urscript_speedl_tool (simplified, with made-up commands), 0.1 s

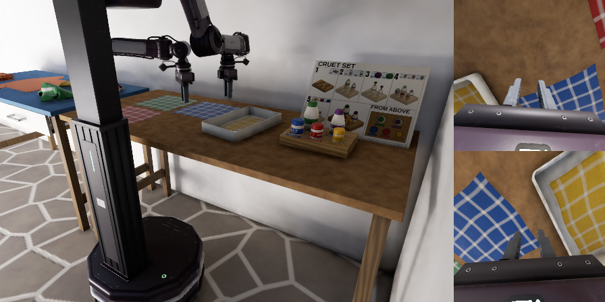R 3 323 1367, 0 100 0, 39 0 -92, 30. L -187 324 1289, 0 100 0, -38 0 92, 30. Base. Camera 1232, 0 41 91, 100 1 0

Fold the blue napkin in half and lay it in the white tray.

right: speedl(in_tool([0.019, -0.019, 0.020, 0.01, 0.00, 0.35]), a=5)
right: rq_move(149)
left: speedl(in_tool([-0.017, 0.090, 0.019, -0.01, 0.00, 0.35]), a=5)
left: rq_move(149)
set_base([0.000, 0.000, 0.00])
